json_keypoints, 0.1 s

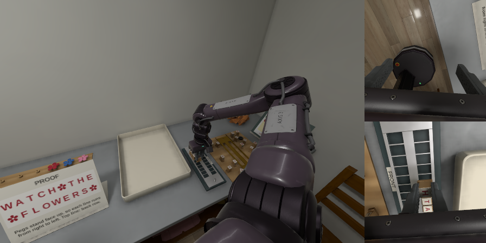R 374 -503 76, 0 0 -100, 42 91 0, 19. L 444 267 292, 0 0 -100, 67 -75 0, 110. Base. Camera 113 -67 666, 54 -61 -58, -75 -66 0
{"right": {"points": [373.7, -503.4, 196.2, 365.5, -520.8, 76.2, 381.7, -485.6, 76.2]}, "left": {"points": [444.3, 267.0, 412.3, 487.3, 218.5, 292.2, 400.7, 315.5, 292.5]}, "base": [0.0, 0.0, 0.000]}

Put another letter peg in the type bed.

{"right": {"points": [373.6, -504.0, 181.8, 369.6, -512.9, 61.8, 377.9, -494.8, 61.8]}, "left": {"points": [444.3, 267.1, 412.3, 487.2, 218.6, 292.2, 400.7, 315.6, 292.5]}}
